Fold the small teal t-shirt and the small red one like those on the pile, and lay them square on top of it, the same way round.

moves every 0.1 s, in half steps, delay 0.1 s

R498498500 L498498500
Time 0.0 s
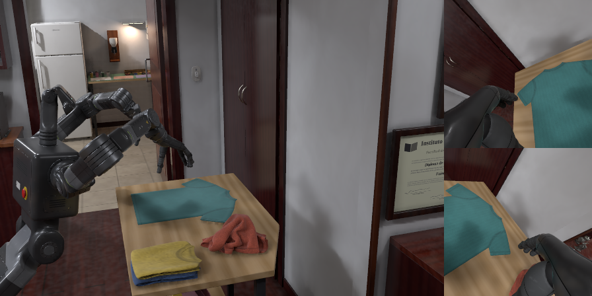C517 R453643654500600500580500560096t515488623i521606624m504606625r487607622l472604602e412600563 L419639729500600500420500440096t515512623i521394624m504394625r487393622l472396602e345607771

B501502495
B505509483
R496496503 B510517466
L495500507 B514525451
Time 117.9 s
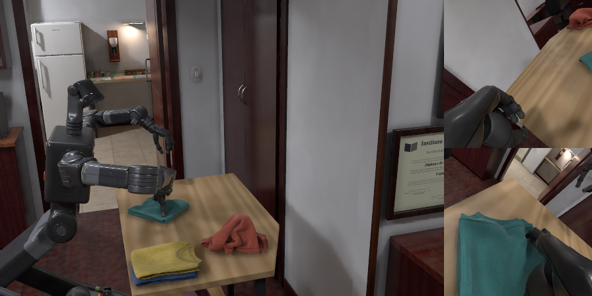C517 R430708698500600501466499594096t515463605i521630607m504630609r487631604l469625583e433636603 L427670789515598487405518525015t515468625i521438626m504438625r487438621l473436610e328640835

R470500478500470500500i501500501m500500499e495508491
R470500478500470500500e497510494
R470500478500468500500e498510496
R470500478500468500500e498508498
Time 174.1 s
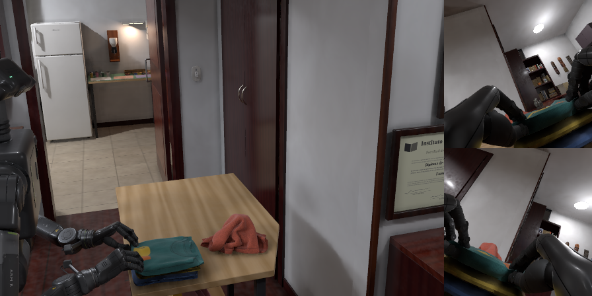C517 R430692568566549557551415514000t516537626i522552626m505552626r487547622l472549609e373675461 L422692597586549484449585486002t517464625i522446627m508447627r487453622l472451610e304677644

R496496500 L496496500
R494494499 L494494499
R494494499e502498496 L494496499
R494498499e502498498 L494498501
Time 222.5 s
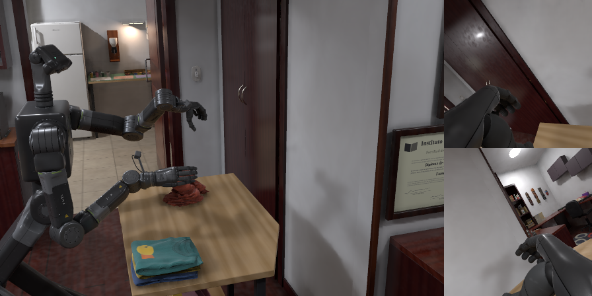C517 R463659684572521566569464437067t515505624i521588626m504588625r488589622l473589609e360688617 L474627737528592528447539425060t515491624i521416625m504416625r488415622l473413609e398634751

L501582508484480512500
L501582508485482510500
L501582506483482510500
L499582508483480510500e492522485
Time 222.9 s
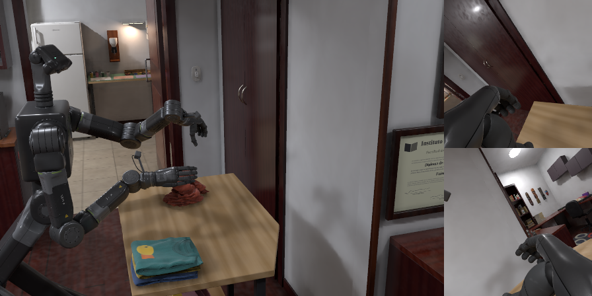C517 R463659683572521566569464437067t515505624i521588626m504588625r488589622l473589609e360688617 L474645738517597520455525414060t515491624i521416625m504416625r488415622l473413609e396641747

L499582508485480510500
L501582508485482510500
L501584508482482512500
L501582508482480512500
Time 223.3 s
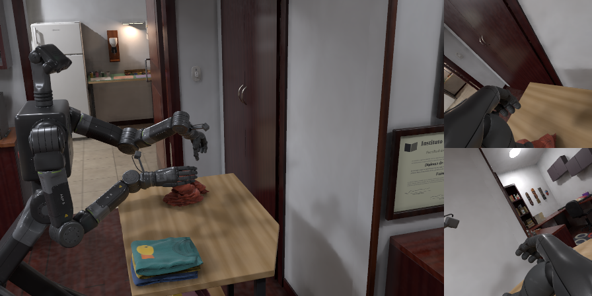C517 R463659684572521566569464437067t515505624i521588626m504588625r488589622l473589609e359688617 L474663740507599509466511406060t515491624i521416625m504416625r488415622l473413609e395645743

L501582508485482510500e500508486
L499554506489488507500e500502496
L498522504e500500502
hold
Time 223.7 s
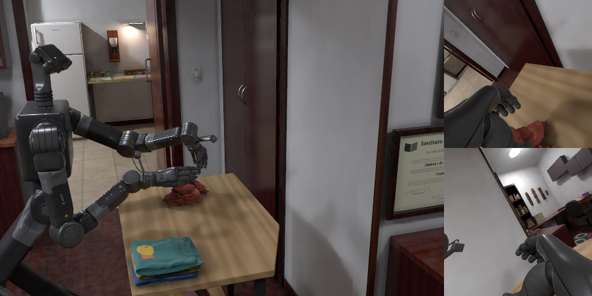C517 R463659684572521566569464437067t515505624i521588626m504588625r488589622l473589609e360688617 L474677741500600500477500403060t515491624i521416625m504416625r488415622l473413609e395646741

hold
hold
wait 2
L500496500
L500496502
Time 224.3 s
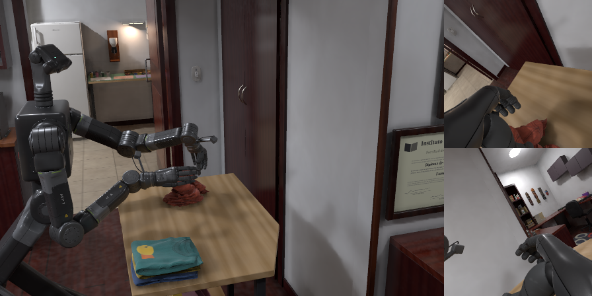C517 R463659684572521566569464437067t515505624i521588626m504588625r488589622l473589609e360688617 L474677741500600500476500403060t515491624i521416625m504416625r488415622l473413609e395646741

hold
hold
hold
L498512500
L496528500500502500500
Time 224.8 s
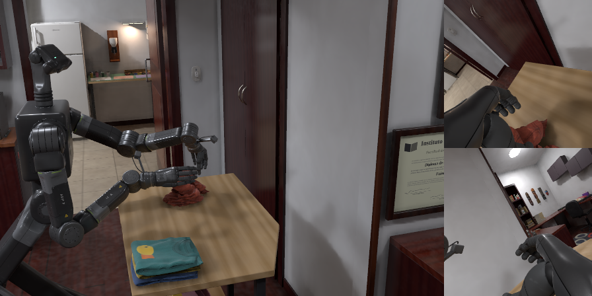C517 R463659684572521566569464437067t515505624i521588626m504588625r488589622l473589609e360688617 L474678741500600500476500403060t515491624i521416625m504416625r488415622l473413609e395646741

L494538497
L496538500500502500500
L496538500500502498500
L494538499500504498500
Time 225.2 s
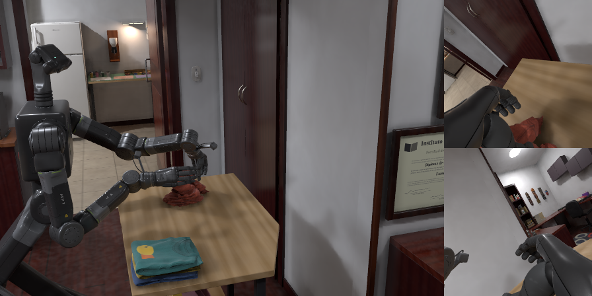C517 R463659684572521566569464437067t515505624i521588626m504588625r488589622l473589609e360688617 L474686741500600500475500403060t515491624i521416625m504416625r488415622l473413609e393649741

L494538499
L496536500
L494536497
L494532497500500500500
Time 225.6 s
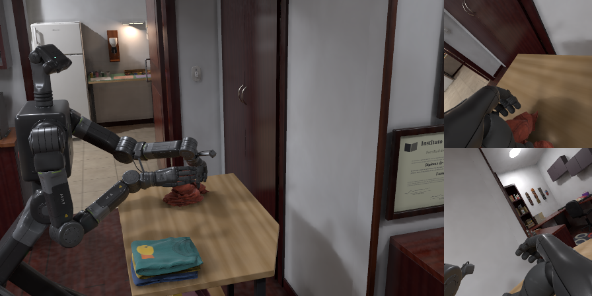C517 R463659684572521566569464437067t515505624i521588626m504588625r488589622l473589609e360688617 L473695740500600500474500404060t515491624i521416625m504416625r488415622l473413609e391653740

L494522497
hold
hold
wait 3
Lt500497501i500502501m500502500r500501500l500501500
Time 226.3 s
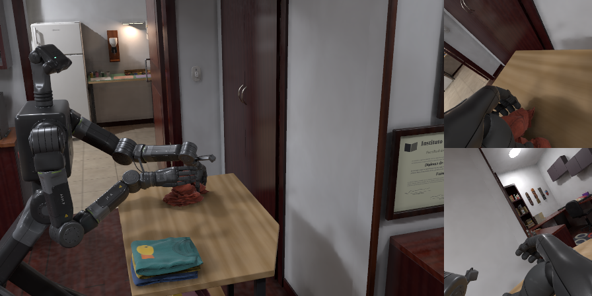C517 R463659684572521566569464437067t515505624i521588626m504588625r488589622l473589609e360688617 L472698740500600500474500404060t515490624i521416625m504416625r488415622l473413609e390654740

Lt500494501i500506501m500505500r500505500l500505500
Lt500495500i500505500m500505500
Lt500496500i500504500m500505500r500505500l500504500
Lt500497500i500505500m500505500r500505500l500504500
Lt499496500i500505500m500505500r500505500l500504500
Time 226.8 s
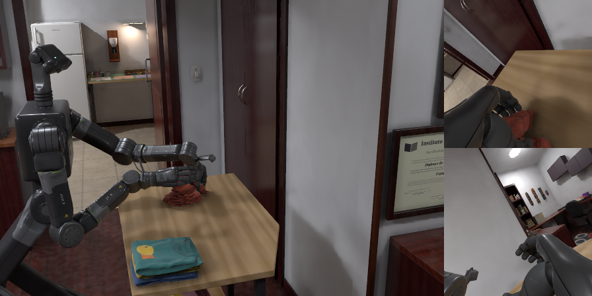C517 R463659684572521566569464437067t515505624i521588626m504588625r488589622l473589609e360688617 L473698740500600500474500404048t516485625i521422626m504422626r488420622l473419609e390654740

Li500506500m500505500r500505500l500504500
Lt500496500i500506500m500505500r500505500l500504500
Lt500496500i500506500m500505500r500505500l500504500
Lt500495500i500506500m500505500r500506500l500504500
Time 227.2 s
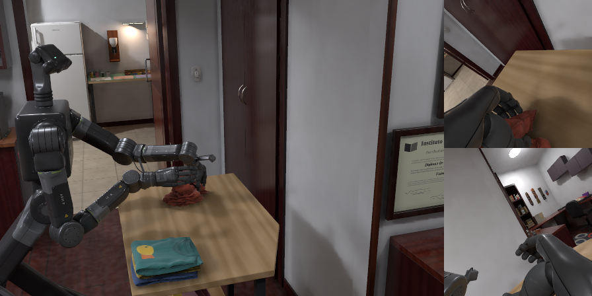C517 R463659684572521566569464437067t515505624i521588626m504588625r488589622l473589609e360688617 L473698740500600500474500404037t515481625i521429626m504428626r488427622l473424609e390654740

Lt500495500i500507500m500505500r500506500l500504500
Lt500495500i500506500m500505500r500506500l500504500
Lt500495500i500507500m500505500r500506500l500504500
Lt500495500i500507500m500506500r500506500l500505500
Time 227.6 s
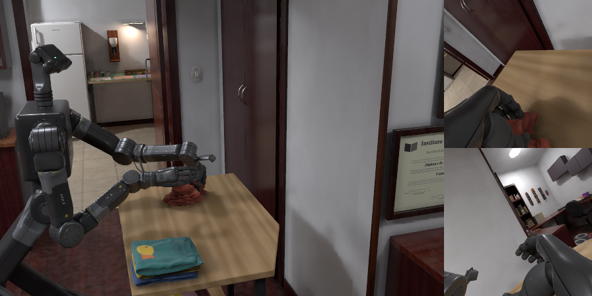C517 R463659684572521566569464437067t515505624i521588626m504588625r488589622l473589609e360688617 L473698740500600500474500404024t515475625i521437626m504435626r488434622l473429609e390654740

Lt500494500i500507500m500506500r500506500l500505500
Lt500494500i500507500m500506500r500506500l500505500
Lt500494500i500507500m500506500r500506499l500505500
Lt500494500i500508499m500506500r500506499l500505500
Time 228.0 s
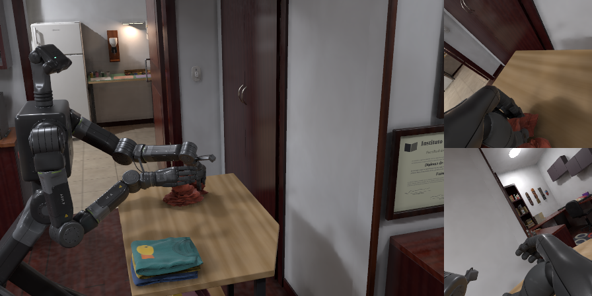C517 R463659684572521566569464437067t515505624i521588626m504588625r488589622l473589609e360688617 L473698740500600500474500404009t515468625i521445626m504442626r488441622l472435609e390654740

Lt500494499i500507498m500506499r500506500l500506500
Lt500494499m500506499r500505500l500506500
Li500502500m500506500r500505500l500506500
Lt500497499r500506500l500506500
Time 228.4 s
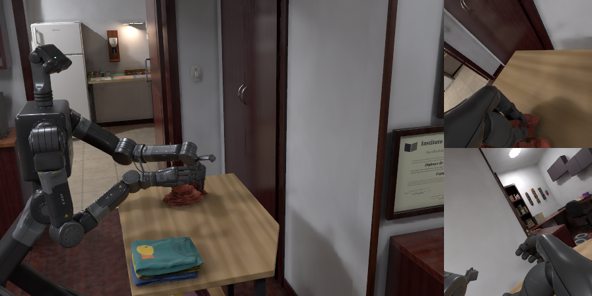C517 R463659684572521566569464437067t515505624i521588626m504588625r488589622l473589609e360688617 L473698740500600500474500404000t515465625i521451625m504449625r488448622l472443609e390654740

Lt501486496i499508497m500502499l500508500
Lt503472488i498517493m501505496
Lt505459478i497524488m501509493
Lt506459477i497524487
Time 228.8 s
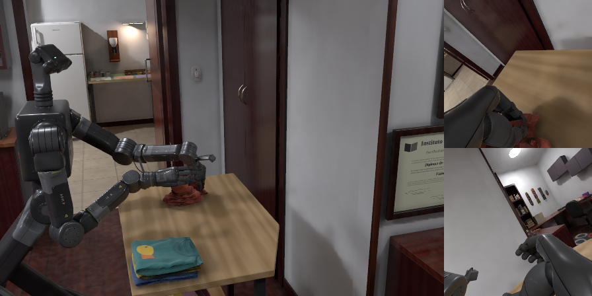C517 R463659684572521566569464437067t515505624i521588626m504588625r488589622l473589609e360688617 L473698740500600500474500404000t515464625i521450625m504451625r487453622l472451610e390654740

L498500500
hold
Lt505460478
hold
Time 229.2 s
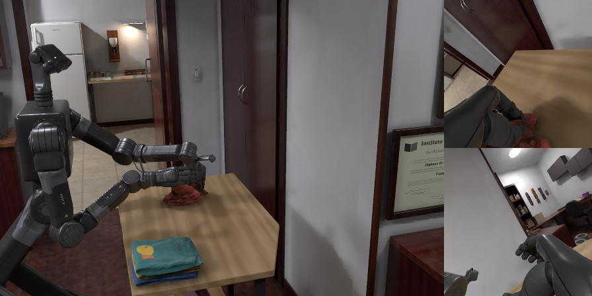C517 R463659684572521566569464437067t515505624i521588626m504588625r488589622l473589609e360688617 L472698740500600500474500404000t516463624i522449626m504451624r487453622l472451610e390654740

hold
hold
hold
hold
hold
L498500500
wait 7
L498500500
hold
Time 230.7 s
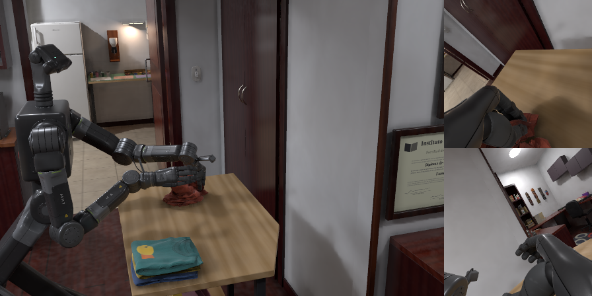C517 R463659684572521566569464437067t515505624i521588626m504588625r488589622l473589609e360688617 L472698740500600500474500404000t516463624i522449626m504451624r487453622l472451610e390654740

hold
hold
L498472500
L496448500
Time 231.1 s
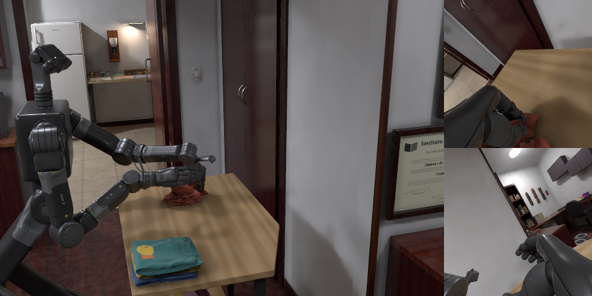C517 R463659684572521566569464437067t515505624i521588626m504588625r488589622l473589609e360688617 L472697740500600500474500404000t516463624i522449626m504451624r487453622l472451610e390654740

L498434500502502498500
L496438500504506498500e508486519
L494438499508510497500
L492436499511512495500
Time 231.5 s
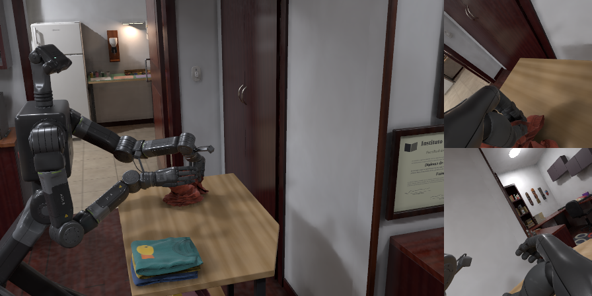C517 R463659683572521566569464437067t515505624i521588626m504588625r488589622l473589609e360688617 L472684740502600503470504405000t516463624i522449626m504451624r487453622l472451610e391651743

L492436497513512495500
L492438497513512495500
L492436497513514495500
L492436497513514495500
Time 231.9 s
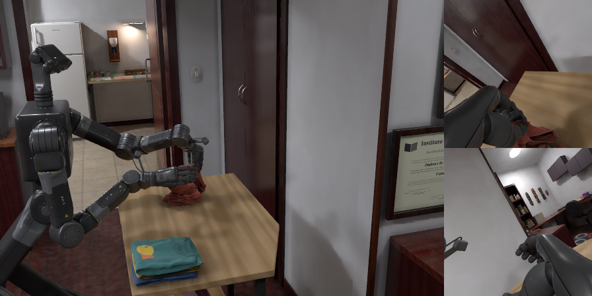C517 R463659684572521566569464437067t515505624i521588626m504588625r488589622l473589609e360688617 L471671739506599512461513409000t516463624i522449626m504451624r487453622l472451610e391650747

L492438497511512495500
L492438497511512493500
L492438497513512494500e506478521
L492442497513512495500
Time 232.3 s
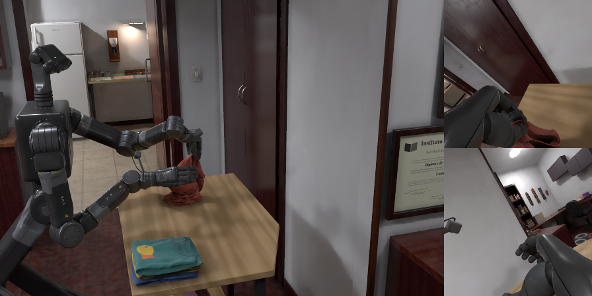C517 R463659684572521566569464437067t515505624i521588626m504588625r488589622l473589609e360688617 L470658739512597520454523414000t516462624i522449626m504451624r487453622l472451610e392646750

L494462499
L496484500502504500500
hold
L500498500
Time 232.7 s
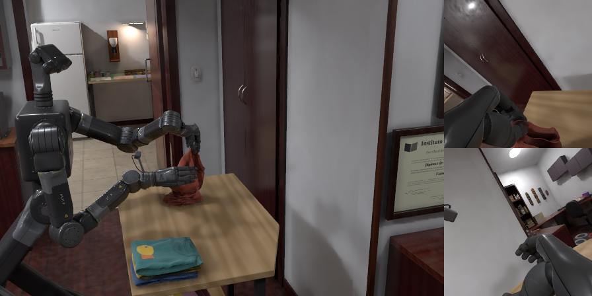C517 R463659684572521566569464437067t515505624i521588626m504588625r488589622l473589609e360688617 L469653739513597522451526417000t516462624i522449626m504451624r488453622l472451610e393644752

hold
hold
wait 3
L494480499503508494500
L488460499505518491500
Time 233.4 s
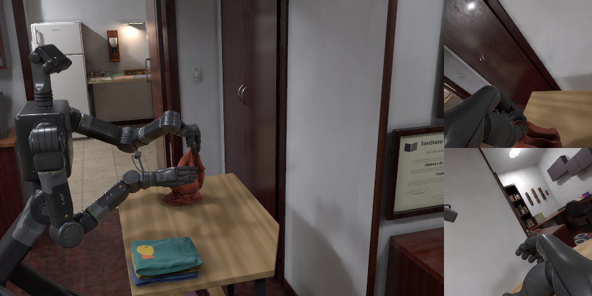C517 R463659684572521566569464437067t515505624i521588626m504588625r488589622l473589609e360688617 L469653739513597522450526417000t516462624i522449626m504451624r488453622l472451610e393644753

L486452500507522489500
L486452500507524489500
L486450500508524487500
L486450500508524487500
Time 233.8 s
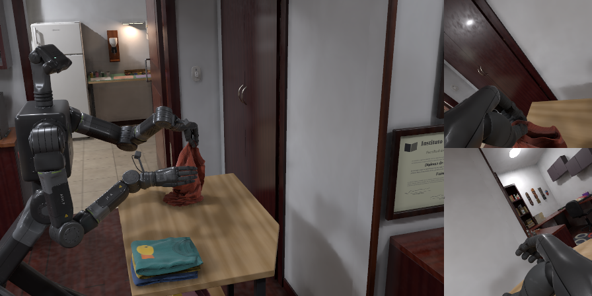C517 R463659684572521566569464437067t515505624i521588626m504588625r488589622l473589609e360688617 L467643739525594524440535428000t516462624i522449626m504451624r488453622l472451610e390644759

L488452501507522489500
L488452501507522489500
L488452501507522489500e487486537
L488452501507524489500
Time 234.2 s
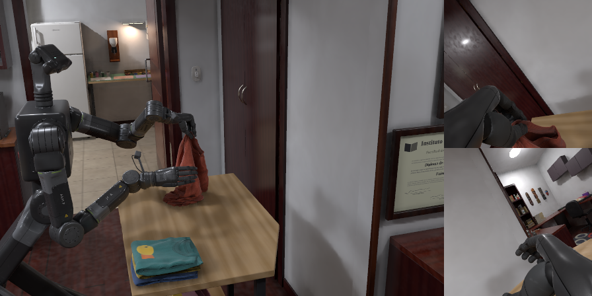C517 R463659684572521566569464437067t515505624i521588626m504588625r488589622l473589609e360688617 L465633739537590524433544440000t517462624i522448626m504451624r488453622l472451610e388642766

L488454501507524489500
L486454500505524489500
L488452501506522487500
L488450501506522487500
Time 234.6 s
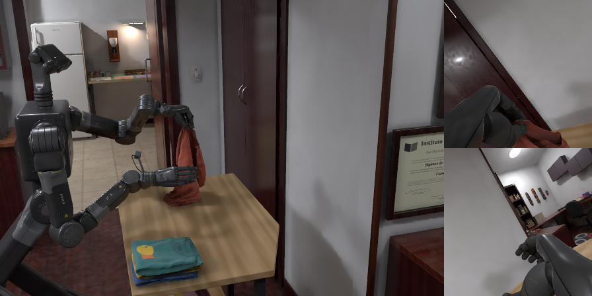C517 R463659684572521566569464437067t515505624i521588626m504588625r488589622l473589609e360688617 L463624739548585522428553455000t517462624i522448626m504452624r488453622l472451610e384640773

L488450501505524489500
L488450503503524488500
L488450503501524488500e480486534
L488450503499524488500
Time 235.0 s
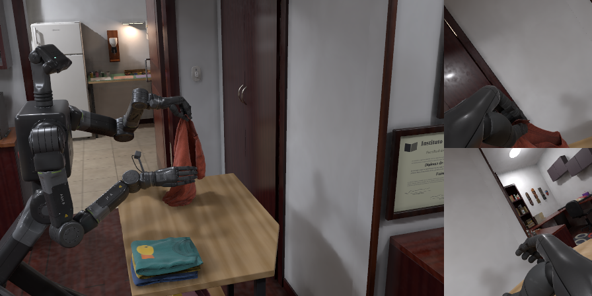C517 R463659684572521566569464437067t515505624i521588626m504588625r488589622l473589609e360688617 L461614739559580515426560469000t517462624i522448626m504452624r488453622l472451610e381637779

L488448503500524486500
L488450501499524488500
L488450503499526488500
L490448503499526488500
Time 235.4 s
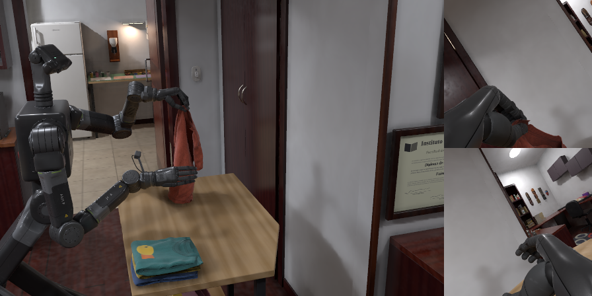C517 R463659684572521566569464437067t515505624i521588626m504588625r488589622l473589609e360688617 L459603740567574504428567482000t517461624i522448626m504452624r488453622l472451610e376635784

L490450503499524488500
L490448501499524488500
L488450501499524488500
L488450503499524488500
